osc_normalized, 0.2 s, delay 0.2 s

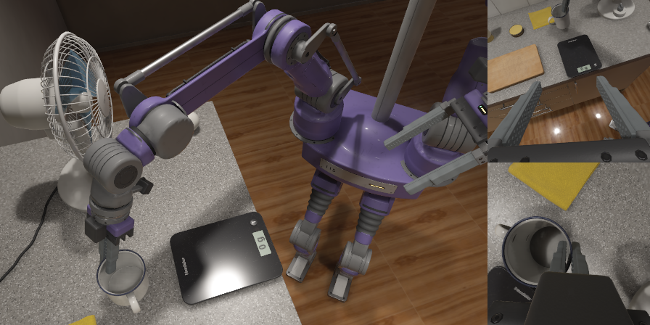R 647 -360 102, 36 -8 -93, -20 -98 1, 7. L 363 66 337, 42 -61 -68, -85 -53 -5, 80. Camera 803 18 797, -56 -29 -78, -46 89 -1

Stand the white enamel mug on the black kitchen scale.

[-0.219, 0.177, -0.001, -0.001, -0.003, 0.071, 1.00, 0.000, 0.000, 0.000, 0.000, 0.000, 0.000, -1.00]
